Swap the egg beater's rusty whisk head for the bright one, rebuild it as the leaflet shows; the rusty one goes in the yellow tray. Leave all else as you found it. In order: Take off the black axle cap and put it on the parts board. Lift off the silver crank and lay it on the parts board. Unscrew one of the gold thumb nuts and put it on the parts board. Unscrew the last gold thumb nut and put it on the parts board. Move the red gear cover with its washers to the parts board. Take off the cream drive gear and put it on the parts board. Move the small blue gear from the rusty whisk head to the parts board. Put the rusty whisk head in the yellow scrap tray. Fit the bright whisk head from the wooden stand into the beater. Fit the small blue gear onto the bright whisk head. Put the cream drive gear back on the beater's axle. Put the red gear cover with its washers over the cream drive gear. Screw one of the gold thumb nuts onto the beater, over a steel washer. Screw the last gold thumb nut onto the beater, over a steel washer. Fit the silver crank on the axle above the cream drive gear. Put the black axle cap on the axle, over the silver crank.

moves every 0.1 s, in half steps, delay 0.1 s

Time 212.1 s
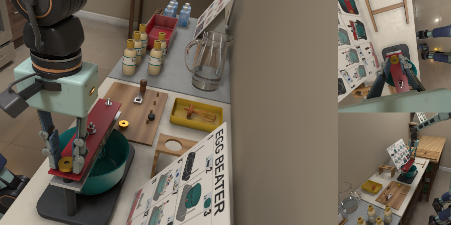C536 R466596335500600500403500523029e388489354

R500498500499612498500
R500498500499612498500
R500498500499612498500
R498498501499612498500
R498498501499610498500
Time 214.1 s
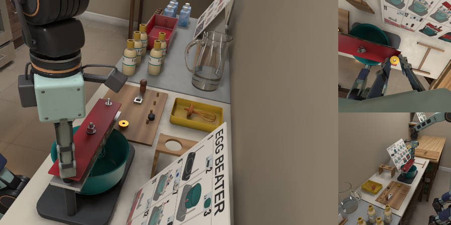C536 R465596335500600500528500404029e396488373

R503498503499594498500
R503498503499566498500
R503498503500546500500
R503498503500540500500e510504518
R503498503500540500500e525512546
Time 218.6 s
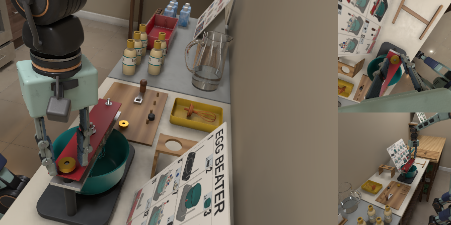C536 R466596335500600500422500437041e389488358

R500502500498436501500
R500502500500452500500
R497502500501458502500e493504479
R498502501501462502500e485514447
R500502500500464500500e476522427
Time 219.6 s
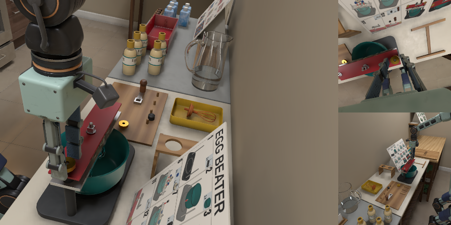C536 R465596335500600500481500402041e385491344

R500500500
R500500500
hold
hold
hold
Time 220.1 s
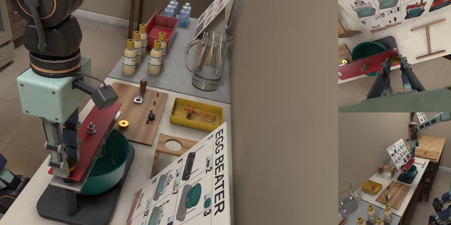C536 R465596335500600500481500402027e385492344

R500500500500512500500
R500500500500552500500
R501500502500590500500
R501500502500610500500
R500500500500612500500
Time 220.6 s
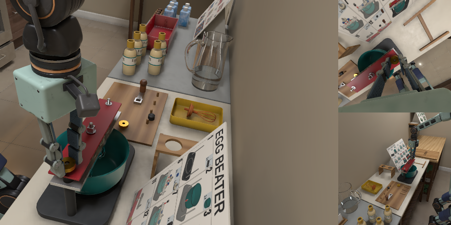C536 R465596335500600500439500421027e386491347

R500500500500610500500
R500500500500612500500
R500500500500614500500
R500500500500612500500
R500500500500610500500
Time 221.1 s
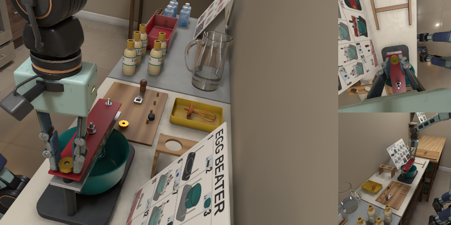C536 R465596335500600500403500524027e389488355

R500500500499610498500
R500498500499612498500
R500498500499612498500
R500498500499612498500
R501498502499612498500
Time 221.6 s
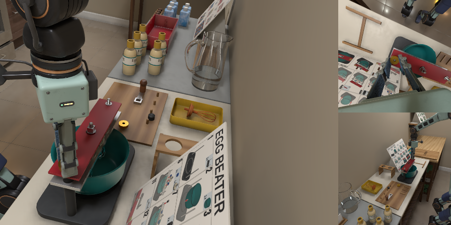C536 R466596335500600500472500596027e391488360

R501498502499610498500
R500498503499612498500
R500498503499612498500e502498512
R500498503500612500500
R500498503500610500500
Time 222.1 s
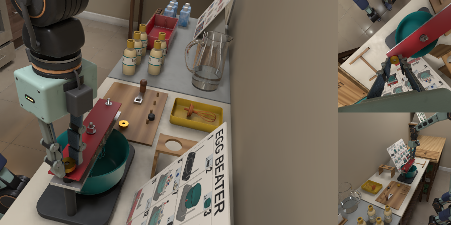C536 R465597335500600500569500572027e392487364

R500498503500610500500
R500498503500612500500
R500498503499612498500
R500498503499614498500
R501498502502612499500
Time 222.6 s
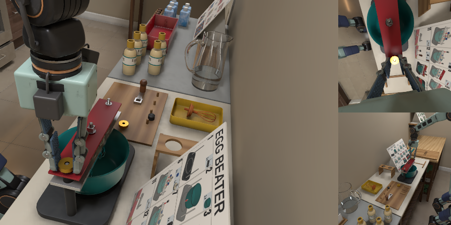C536 R465597335500600500597500477027e394487369

R501498502502612499500
R501498502500612497500
R503498503499612498500
R503498503499612498500
R503498503499610498500
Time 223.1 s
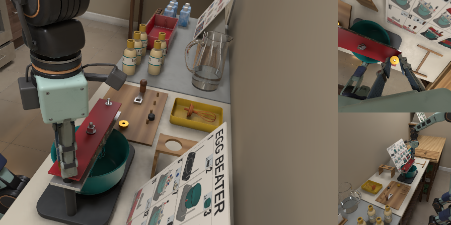C536 R465597335500600500528500404027e397488374

R503498503499604498500
R503498503499580498500
R503498503499554498500
R503498503499542498500
R503498503500540500500e513506528
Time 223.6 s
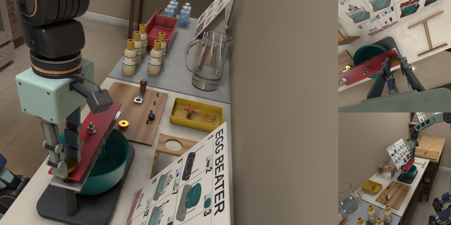C536 R465597335500600500464500407027e398489377

R501500504500540500500e533518561
R503498503500530500500e531520560
hold
hold
R503496503500500500514
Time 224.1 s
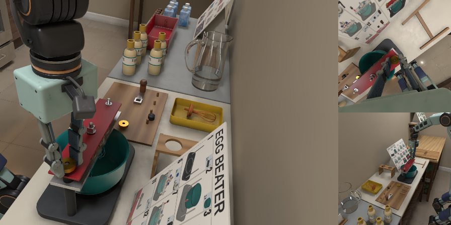C536 R465597335500600500442500419027e404492386

hold
R503498503500498500500
hold
R499502498
R499500498500470500500
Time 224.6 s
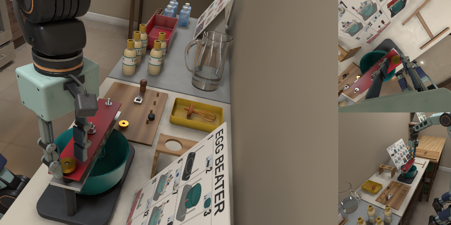C536 R466596335500600500442500418041e404492386

R499500498500426500500
R499500498500398500500
R500500500500390500500
R498500501500390500500
R500500500500390500500
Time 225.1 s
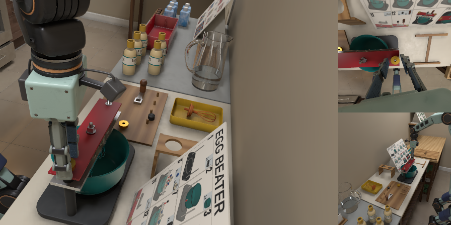C536 R466597335500600500516500401041e401490382

R499500498500386500500
R500500500500388500500
R500500500500388500500
R500500500500390500500
R500500500500388500500
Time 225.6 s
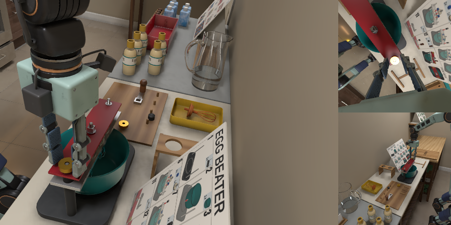C536 R466597335500600500597500475041e397488375

R500500500500390500500
R500500500500390500500
R500500500500388500500
R500500500500386500500
R500500500498388501500
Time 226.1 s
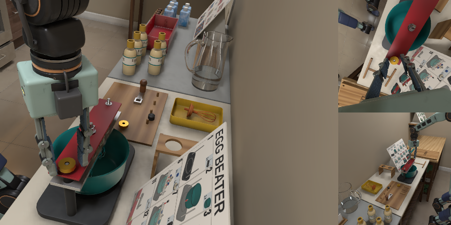C536 R466597335500600500577500563041e395488371

R500500500500390500500
R500500500500388500500
R499500498500388500500
R500500500498386501500
R500502500498386501500
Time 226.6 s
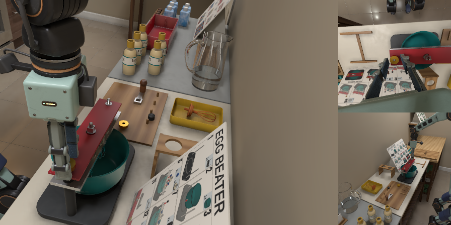C536 R466596335500600500485500599041e393487367

R500502500500388500500
R500500500500390500500
R500500500500388500500
R500500500500386500500
R500500500500386500500
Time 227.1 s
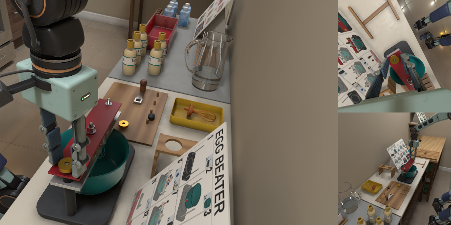C536 R466597335500600500403500526041e391488361

R500500500498388501500
R500500500498388501500
R500500500500388500500
R499500498500388500500
R500500500500408500500
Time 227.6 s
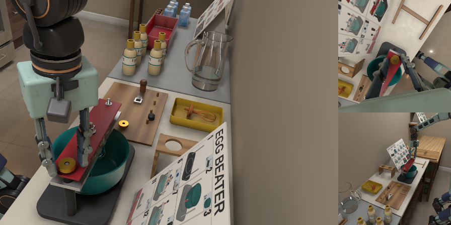C536 R466596335500600500429500429041e389488356

R501500502501434502500
R500500500500454500500
R497502500500460500500e494502484
R498502501500460500500e486512452
R499502498500464500500e480522428
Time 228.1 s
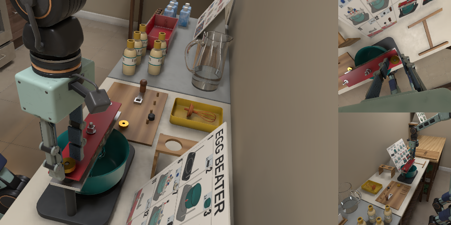C536 R465597335500600500471500404041e387489350

R500500497500480500500
R500500500500494500500
Re498504494
R500500500
hold
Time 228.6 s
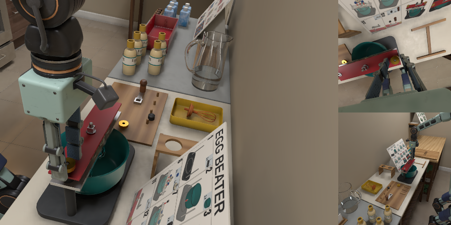C536 R465597335500600500480500402041e385492343

R501500502500500500460
hold
hold
R500500500
hold
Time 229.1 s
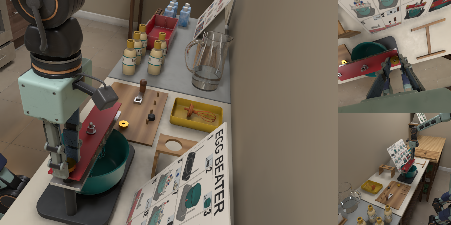C536 R466597335500600500480500402029e385492344

hold
R500500500500510500500
R500500500500550500500
R500500500500588500500
R500500500500606500500
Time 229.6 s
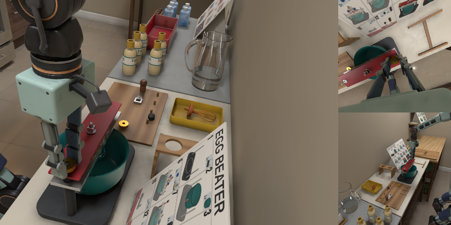C536 R466597335500600500457500410029e385491345

R500500500502610499500
R500500500500608497500
R500498500499608498500
R501498502500608500500
R500498500502610499500
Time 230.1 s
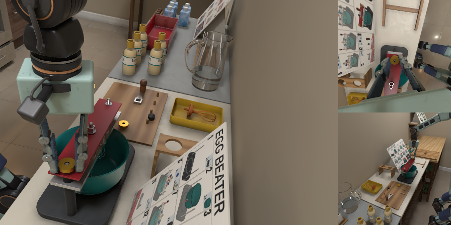C536 R465597335500600500400500499029e388489353

R500498500500608500500
R501498502500608500500
R501498502499608498500
R501498502499608498500
R501498502499610498500
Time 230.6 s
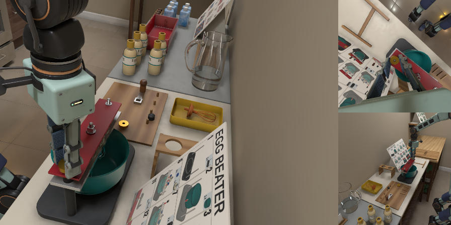C536 R465597335500600500446500584029e390488358

R501498502499608498500
R501498502499606498500
R501498502499608498500
R501498502499608498500
R501498502499610498500
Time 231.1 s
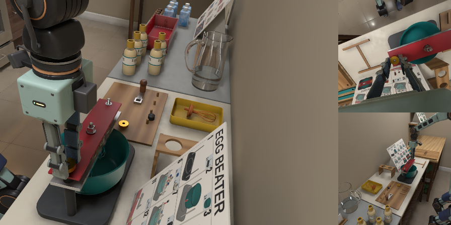C536 R465597335500600500543500590029e392488363

R501498502500610500500
R501498502500610500500
R501498502500608500500
R501498502499608498500
R501498502499608498500
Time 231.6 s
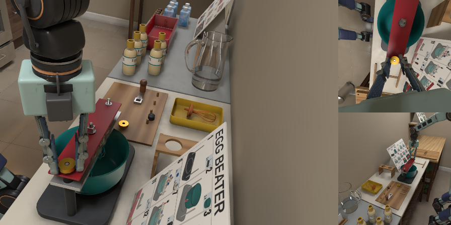C536 R465597335500600500599500511029e394488368

R501498502502608499500
R501498502502610499500e503500510
R501498502499608498500
R501498502499608498500
R501498502499610498500
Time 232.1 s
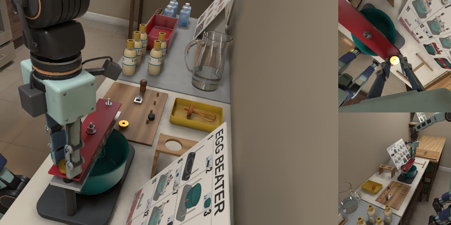C536 R465597335500600500563500422029e396488372

R501498502500612497500
R498498501500600500500
R498498501500558500500
hold
hold
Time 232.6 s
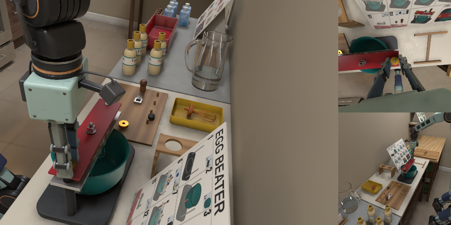C536 R466597335501600500500500400027e397488375

R497498503501506502500
R497498503501530502500
R497498503500554500500
R497498503500542500500
hold
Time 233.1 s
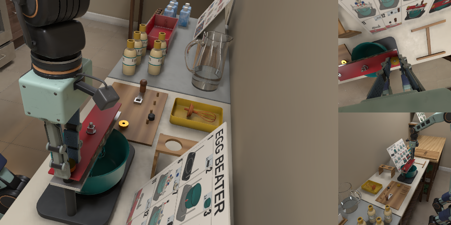C536 R466597335501600499478499403028e398488376

hold
R500498503501504502516
hold
hold
hold
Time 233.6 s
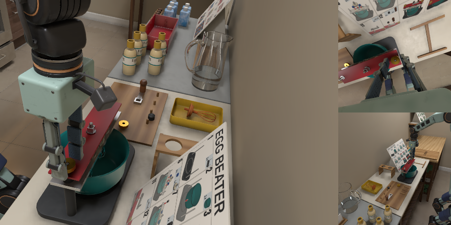C536 R466597335500600500474500404044e398489377

R497500500
R498486501
R500472503500496500500
R503462513500480500500
R506462526500462500500
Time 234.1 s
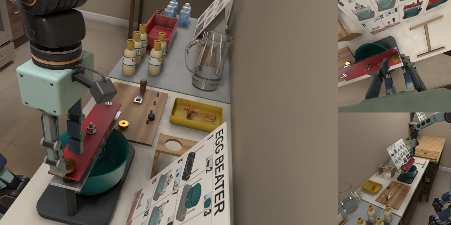C536 R466592336500600500479500402044e396487377

R510474544500438500500
R512490555500420500500
R514498564500410500500
R514500567500408500500
R514500567500406500500
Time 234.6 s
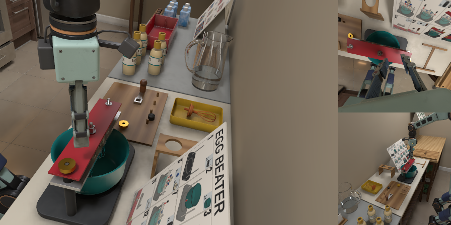C536 R468588349500600500542500409044e392485379

R514500564500408500500
R515500565501408502500
R515500565501408502500
R514502564500408500500
R512502565500408500500
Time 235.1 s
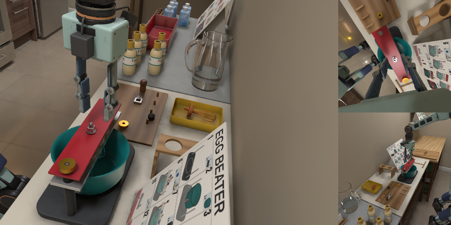C536 R473588369500600500598500482044e392485381

R512502565500408500500
R515502565500408500500
R515502565500406500500
R514502564501408502500
R514504564501408502500
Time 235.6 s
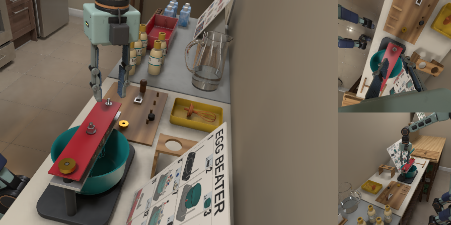C536 R476589385500600500582500557044e393486382

R514506564500408500500e517508496
R514506564500408500500
R514506564500408500500
R515510565500410500500
R513518562502414499500
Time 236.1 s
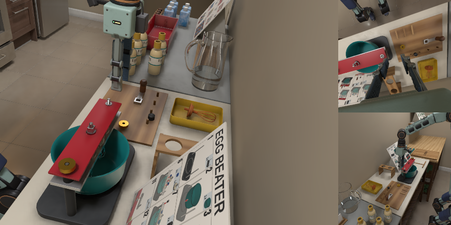C536 R480591404500600499501501600044e400489383

R510544546500432500500
R507568530500454500500
R504590517501476502500
R502602506
R502604499
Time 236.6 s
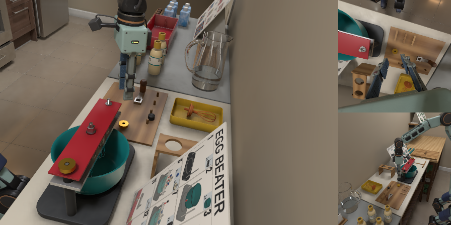C536 R481610411499600500464500593044e411497384

R500592500500500497500
R499568498
R500540497
R500520500
hold
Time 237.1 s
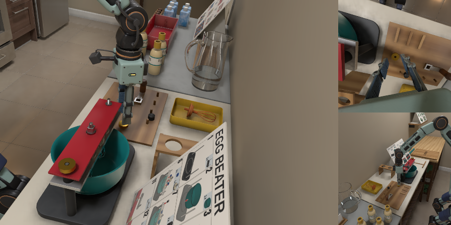C536 R481626411500600500464500593044e416502385

hold
hold
hold
R500514500
R498530501
R500536503
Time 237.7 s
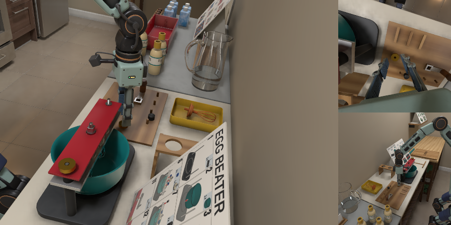C536 R481629411500600500464500593044e418503385

R501530502
R500518500
hold
hold
R500498500500500500460
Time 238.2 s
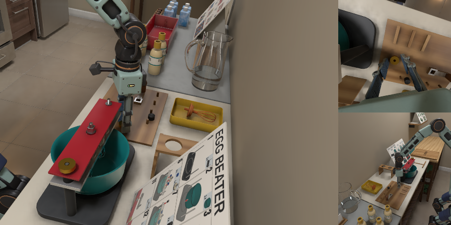C536 R481633412500600500464500593044e420505386

R500500500500500500460
R500500500500500500460
R500500500500500500467
hold
hold
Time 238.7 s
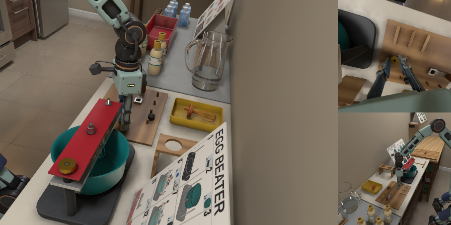C536 R481633412500600500464500593027e420505386

hold
hold
R500486500
R500468500
R500440500
R499416498
